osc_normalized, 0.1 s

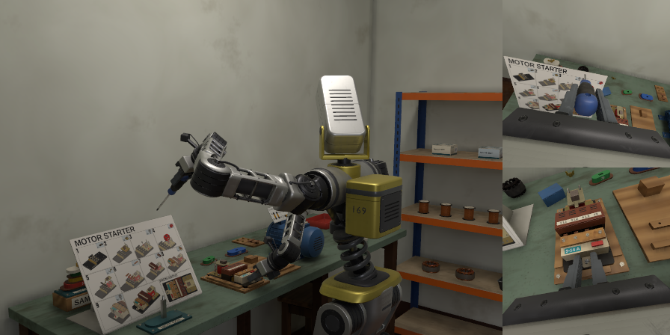R 403 15 37, 79 0 -62, 0 -100 0, 17. L 483 291 424, 79 0 -61, 0 -100 0, 32. Base. Camera -831 1449 717, 65 -75 -14, -76 -65 0

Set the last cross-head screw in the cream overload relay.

[-0.015, 0.000, 0.043, 0.000, 0.000, 0.000, 0.69, 0.000, 0.000, 0.000, 0.000, 0.000, 0.000, 0.59, 0.000, 0.000, 0.000]
